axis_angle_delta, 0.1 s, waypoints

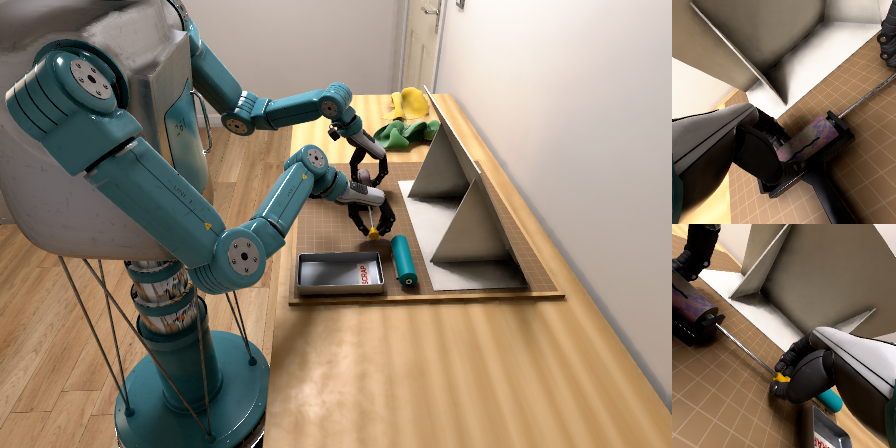R 500 -15 40, 21 -1 -98, 98 -2 21, 16, tips 14 31 124, 21 61 125, 4 64 126. L 506 183 43, -13 -7 -99, -99 2 13, 29, tips 15 -23 124, 21 -67 125, 4 -67 125. Camera 368 -809 638, 5 81 -59, 100 -6 0

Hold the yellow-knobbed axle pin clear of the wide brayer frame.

right position: 0.1 1.4 0.0; rotation: -0.24 0.95 0.18 0.2; thumb: 0.0 0.0 0.0; index: 0.0 0.0 0.0; middle: 0.0 0.0 0.0
left position: 0.0 0.0 -0.1; rotation: -0.03 0.33 -0.94 0.9; gripper: 1.4; thumb: 0.0 -2.3 -0.6; index: -0.1 1.4 -0.4; middle: 0.0 0.8 -0.3
